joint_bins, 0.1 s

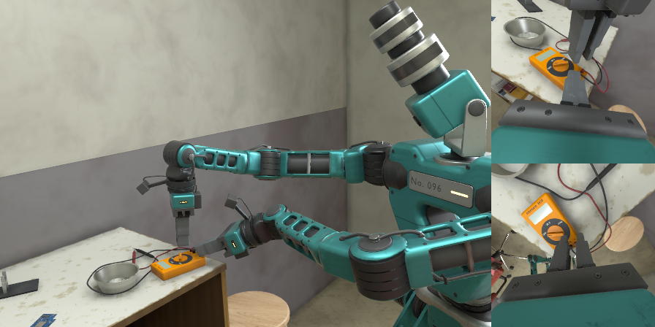R joints 84 49 -68 76 -101 104 31, 538 -345 60, 5 -2 -100, -12 -99 2, 16. L joints 76 -19 -92 68 -166 51 74, 502 -307 40, 72 -58 -38, -63 -78 0, 0. Torso joints 11. Camera 717 588 439, -35 -91 -21, -93 36 -6

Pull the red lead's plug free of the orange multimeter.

127 129 129 130 126 129 154 42 128 128 128 128 128 128 128 1 128
